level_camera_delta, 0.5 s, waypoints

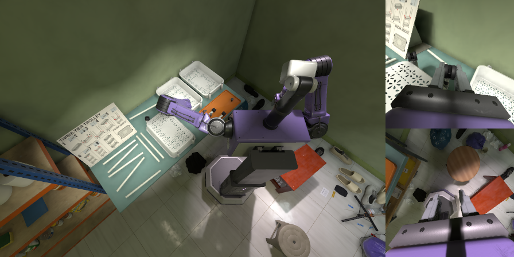R 598 1095 729, 0 98 18, 100 0 -1, 44. L -266 1110 751, -91 31 27, 29 1 96, 26. Base. Camera 1259, -2 90 44, 100 2 0

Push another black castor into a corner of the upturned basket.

R500500500 L500515500500500501474 B500500500
